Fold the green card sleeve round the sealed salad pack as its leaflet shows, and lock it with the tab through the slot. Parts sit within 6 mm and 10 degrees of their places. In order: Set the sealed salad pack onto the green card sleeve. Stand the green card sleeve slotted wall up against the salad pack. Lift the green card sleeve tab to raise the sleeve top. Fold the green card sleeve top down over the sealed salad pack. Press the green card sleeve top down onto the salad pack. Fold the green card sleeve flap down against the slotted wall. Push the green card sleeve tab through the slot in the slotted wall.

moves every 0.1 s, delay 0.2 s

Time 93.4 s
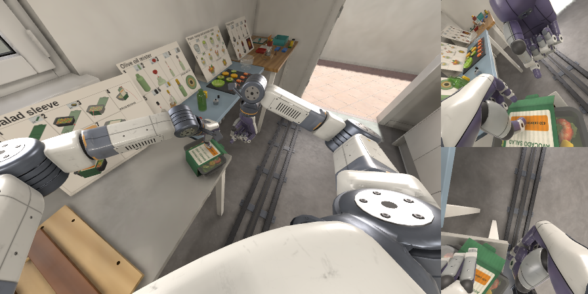C550 R510612347444573461560568542000t521544580i517547624m506544574r490540566l478539559e593581319 L489615349504600506450507414018t516475624i516427626m507457574r490460566l479461559e403563284

Lt498509501
Lt498509501
hold
R497501499
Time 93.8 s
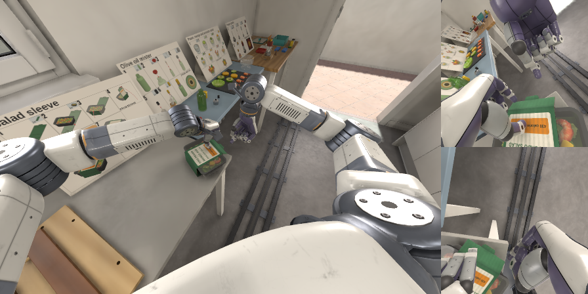C550 R510612347444573461560568542000t521544580i517547624m506544574r490540566l478539559e592581319 L489615349504600506450507413022t515479624i516427626m507457574r490460566l479461559e403563284

R493501496
R488502492e494500504 Lt500507500
R484502490e494496506
R483502489e492496507
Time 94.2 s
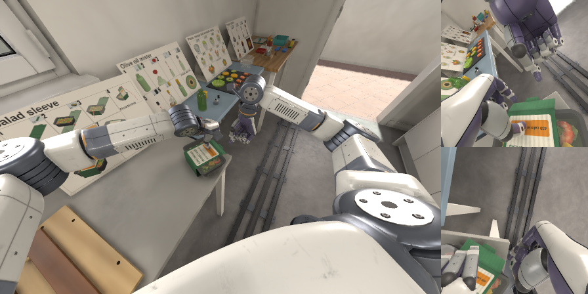C550 R508612346444573461560568542000t521544580i517547624m506544574r490540566l478539559e592581319 L489615349503600506450507414024t514481625i516427626m507457574r490460566l479461559e403562284

R482503488e490500506 Lt501505500
R483503488 Lt501504501
R485504490
R490505493 Lt501503501
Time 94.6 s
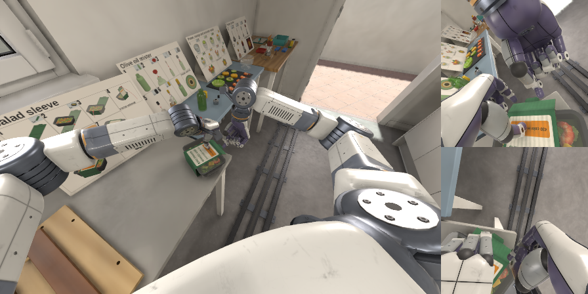C550 R501613341444573461560568543000t521544580i517547624m506544574r490540566l478539559e589580322 L489615349503600506450507414026t514482624i516427626m507457574r490460566l479461559e403562284

R494506496 Lt502503501
R497506499 Lt502503501
R499507500
R500507501 Lt502502500
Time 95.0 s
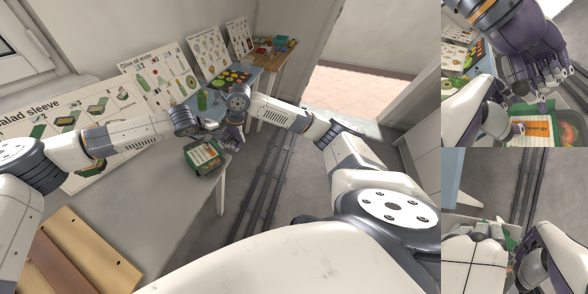C550 R497615338444573461560568542000t521544580i517547624m506544574r490540566l478539559e585582323 L489615349503600506450507414025t514482624i516427626m507457574r490460566l479461559e403562284

R500506501
R500504501
Lt503502501
Lt503501501
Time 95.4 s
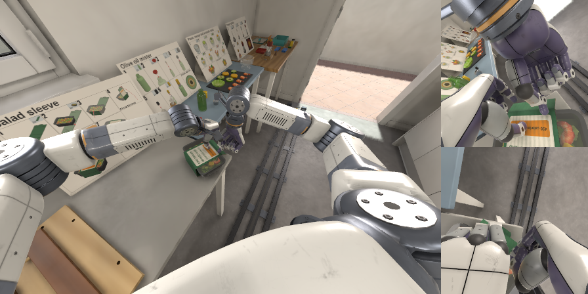C550 R497617339444573461560568542000t521544580i518544623m506544574r490540566l478539559e585583323 L489615349503600506450507414025t514482624i516427626m507457574r490460566l479461559e403562284

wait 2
Ri499505502 L499504500t503501500
L499502500
Ri499506502 L500499501t503500500
Ri499507502 L500496501
R499501499i498509503 L500494501
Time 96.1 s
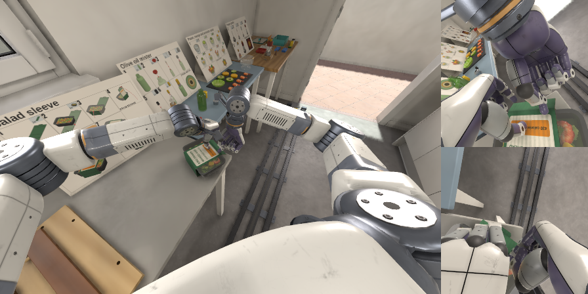C550 R497617339444573461560568542000t521544580i518544623m506544574r490540566l478539559e586583322 L489615349503600506450506414024t515481624i516427626m507457574r490460566l479461559e403562284

R498501499i498510503 L498495500t499499500
R497502498 L497497499t498499500
R496503498 L496499498
R496503497 L496500498
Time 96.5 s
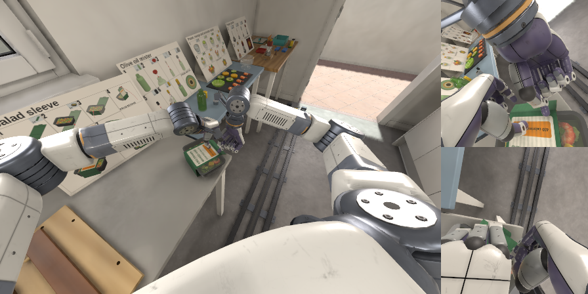C550 R497616338444573461560568542000t521544580i518545624m506544574r490540566l478539559e585583322 L488613349503600506451507413024t516481625i516427626m507457574r490460566l479461559e403562283

L497500498
hold
L499500500
hold
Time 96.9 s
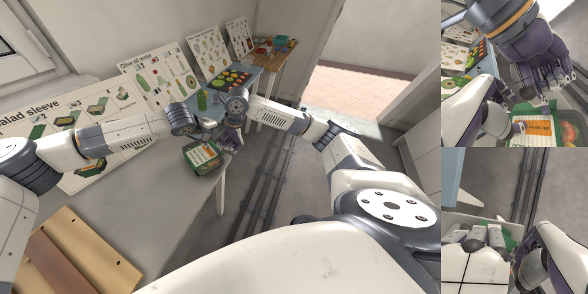C550 R496617338444573461560568543000t521544580i518545623m506544574r490540566l478539559e585583323 L487612348503600506451507413024t515480625i516427626m507457574r490460566l479461559e401562283

Ri498510503
hold
Ri498511503 L500501500
Ri498512503 L500502500
R500503500i498513504 L500503500
R501503501 L500503501
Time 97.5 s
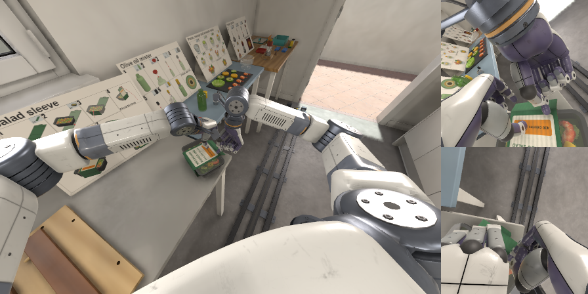C550 R496616338444573461559568543000t521544580i518545624m506544574r490540566l478539559e585583323 L487613348503600506451507413024t515480625i516427626m507457574r490460566l479461559e401562283

R502503501i497513504
R502503501i498511503
R502503501 L500501500
Ri497514504
